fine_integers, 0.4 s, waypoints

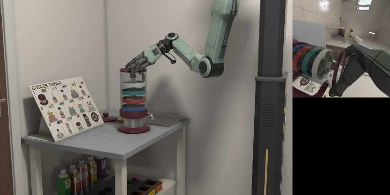R 573 -120 320, 81 12 -57, -14 99 0, 115, tips 19 -21 143, 27 132 146, 5 132 148, -16 125 146. Camera -238 1842 548, 35 -92 -17, -93 -36 -1
57339,-11954,31968,-1581,21712,817,11520,1859,-2085,14330,2707,13184,14553,496,13172,14797,-1586,12515,14573

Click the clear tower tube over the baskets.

57269,-11764,31968,-1549,21712,745,11520,1684,-493,14638,2528,11142,15130,740,11815,15016,-1589,12513,14576
